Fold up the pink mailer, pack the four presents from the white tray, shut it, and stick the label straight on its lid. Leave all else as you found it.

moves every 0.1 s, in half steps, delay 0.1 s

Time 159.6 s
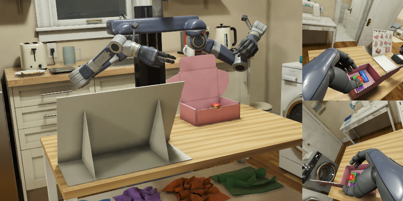C513 R517548667584534542539514409056t515511624i524582625m506582625r490540566l479539559e408572705 L600550699422559478480509597026t515473624i521432625m504433625r488433621l472430609e627574793

hold
hold
hold
hold
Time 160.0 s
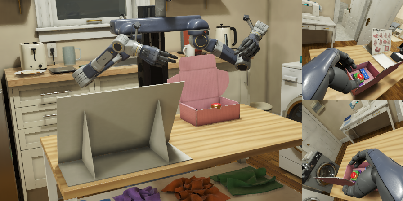C513 R518548670585534541538514409056t515511624i524582625m506582625r490540566l479539559e410572710 L602550701422559480481508598026t515473624i521432625m504433625r488433621l472430609e630574796

hold
hold
hold
hold
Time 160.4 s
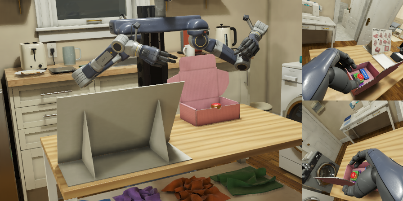C513 R518548670585534541539514409056t515511624i524582625m506582625r490540566l479539559e410572710 L602550702422559479481509598026t515473624i521432625m504433625r488433621l472430609e630574796

L498528501
L499556503
L500566504
L500562504
